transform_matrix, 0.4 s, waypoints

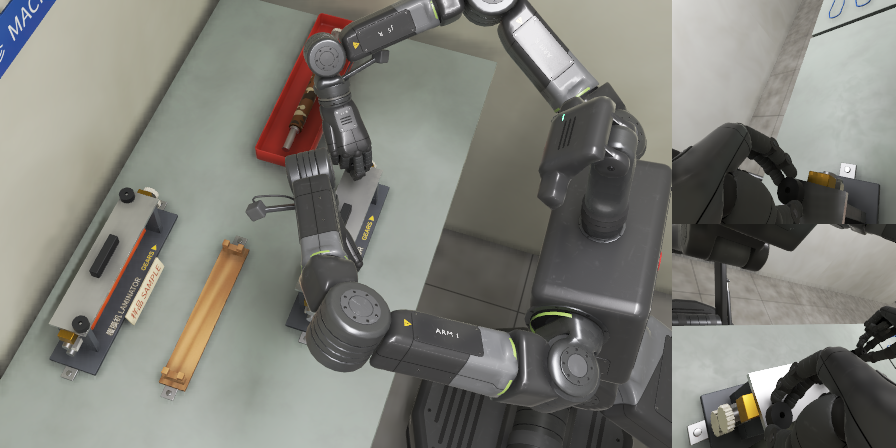R 485 -131 117, -1 0 -100, -67 74 1, 21, tips 15 28 124, 24 63 125, 6 66 126, -10 42 58, -22 41 53. L 446 132 118, -1 0 -100, 66 -75 -1, 21, tips 14 -29 124, 24 -64 125, 6 -65 125, -11 -43 56, -22 -42 51. Base. Camera 219 784 1456, 16 -49 -85, -95 -33 1
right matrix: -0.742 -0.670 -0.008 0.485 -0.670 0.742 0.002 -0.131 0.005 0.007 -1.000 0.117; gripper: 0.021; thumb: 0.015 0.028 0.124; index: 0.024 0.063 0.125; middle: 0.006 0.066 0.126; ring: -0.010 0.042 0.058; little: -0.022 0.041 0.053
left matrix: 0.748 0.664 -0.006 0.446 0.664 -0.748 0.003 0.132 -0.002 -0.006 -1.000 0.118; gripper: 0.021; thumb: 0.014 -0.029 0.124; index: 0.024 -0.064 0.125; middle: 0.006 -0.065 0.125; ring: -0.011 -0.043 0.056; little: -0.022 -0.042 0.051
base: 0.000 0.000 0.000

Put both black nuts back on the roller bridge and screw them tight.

right matrix: -0.638 -0.770 -0.002 0.486 -0.770 0.638 0.004 -0.131 -0.001 0.004 -1.000 0.120; gripper: 0.027; thumb: 0.015 0.025 0.124; index: 0.024 0.065 0.125; middle: 0.006 0.069 0.126; ring: -0.010 0.043 0.056; little: -0.022 0.041 0.051
left matrix: 0.637 0.771 -0.005 0.446 0.771 -0.637 -0.002 0.133 -0.005 -0.003 -1.000 0.121; gripper: 0.025; thumb: 0.014 -0.026 0.125; index: 0.024 -0.066 0.125; middle: 0.006 -0.068 0.126; ring: -0.011 -0.043 0.055
